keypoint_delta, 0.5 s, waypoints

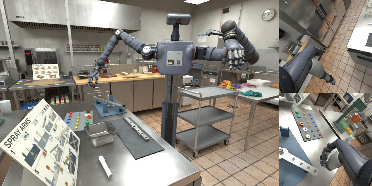R -414 290 1349, 0 100 0, -61 0 -79, 20, tips 15 26 124, 24 61 125, 6 63 125, -10 43 56, -22 41 51. L 445 65 775, 0 100 0, 16 0 99, 96, tips 15 12 123, 21 -106 124, 4 -106 125, -13 -107 122, -28 -104 102. Base. Camera 1392, 0 26 97, 100 -1 0

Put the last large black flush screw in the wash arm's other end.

R486500565490500488508500512t502512497i499491497m500497499r500500500l500500500 L500500500 B500500500
